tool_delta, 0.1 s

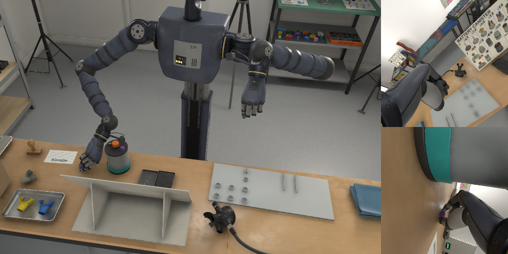R -433 1100 979, -76 62 -22, 28 0 -96, 3, tips 15 34 125, 16 60 126, 7 43 69, -9 40 61, -21 39 55. L 212 740 911, 0 100 0, 27 0 96, 0, tips 21 -44 80, 17 -48 124, 6 -43 74, -10 -40 66, -22 -38 60. Base. Camera 1112, 2 66 75, 100 -3 0

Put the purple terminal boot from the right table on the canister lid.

R500500501500500500497t500507498i501492498m500500498r499501499l500501499 L500500500t500500500i500500500m500500500r500500500l500500500 B500500500
